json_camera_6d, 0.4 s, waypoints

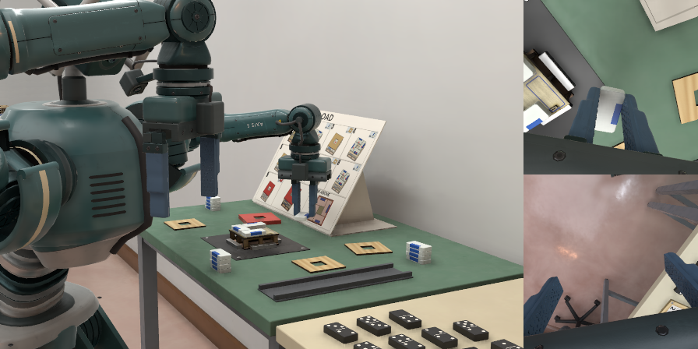R -90 26 877, 0 98 18, 39 -17 90, 110. L 96 81 1655, 1 98 19, 94 6 -35, 25. Base. Camera 456, 0 -98 -18
{"right": {"position": [-0.090, 0.026, 0.877], "rotation": [-0.919, -0.070, 0.388, 0.394, -0.167, 0.904], "gripper": 0.110}, "left": {"position": [0.096, 0.081, 1.655], "rotation": [0.351, -0.176, 0.920, 0.937, 0.059, -0.346], "gripper": 0.025}, "base": [0.000, 0.000, 0.000]}

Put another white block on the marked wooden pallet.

{"right": {"position": [-0.090, 0.026, 0.877], "rotation": [-0.919, -0.069, 0.388, 0.394, -0.167, 0.904], "gripper": 0.110}, "left": {"position": [0.016, 0.088, 1.665], "rotation": [-0.351, -0.166, 0.921, 0.936, -0.065, 0.345], "gripper": 0.016}, "base": [0.000, 0.000, 0.000]}
